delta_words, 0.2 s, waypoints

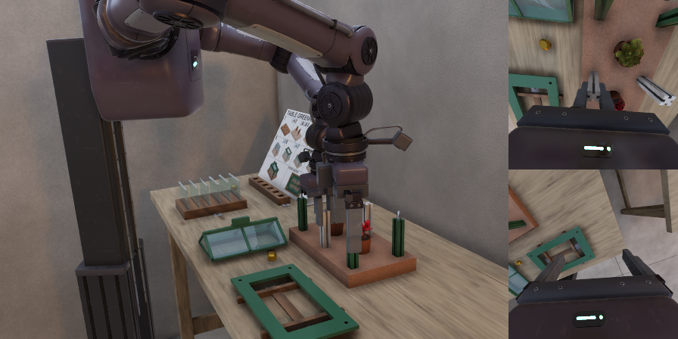R 131 310 721, 0 100 0, 0 0 -100, 110. L 147 444 1102, 0 100 0, 93 0 37, 20. Base. Camera 1391, -2 27 96, 100 7 0

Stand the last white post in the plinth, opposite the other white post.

R right 0 tipaway 0 L down 5 near 1 tipaway 0 close 20 B500500500
